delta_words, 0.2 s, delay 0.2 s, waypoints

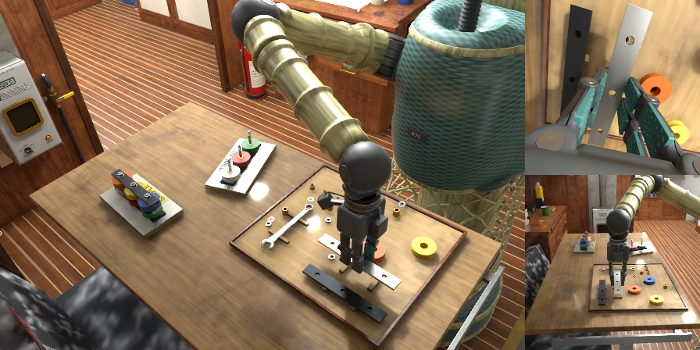R 126 731 596, -1 100 0, 71 1 70, 26. Camera 1653, -6 64 76, 100 9 0

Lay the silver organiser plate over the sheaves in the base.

R left 52 up 47 away 80 cw 13 close 8
